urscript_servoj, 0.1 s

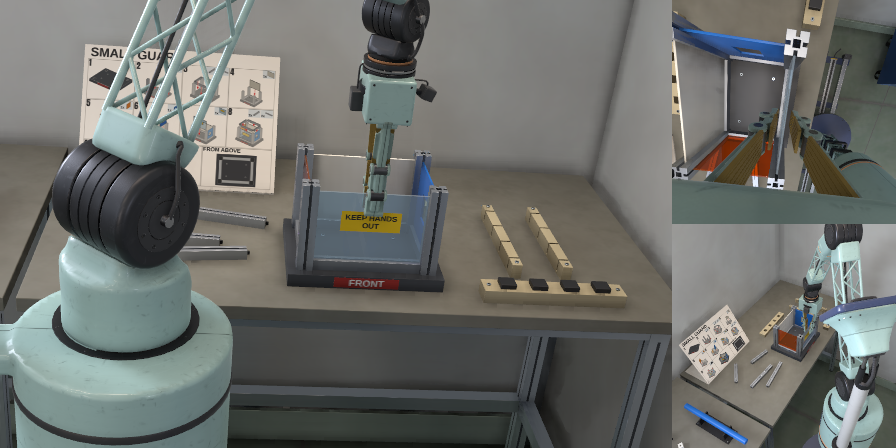R joints 43 25 128 0 27 47, 443 -392 169, 0 0 -100, -100 0 0, 24. Torso joints 161. Base. Camera -1125 -116 888, 89 -12 -44, -9 -99 9
servoj([0.7579, 0.4421, 2.2327, -0.0054, 0.4685, 0.8223])
rq_move(220)
set_torso([0.161])
set_base([0.000, 0.000, 0.0000])

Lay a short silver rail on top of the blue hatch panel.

servoj([0.7501, 0.3881, 2.2093, -0.0047, 0.5456, 0.8294])
set_base([0.000, 0.000, -0.0001])
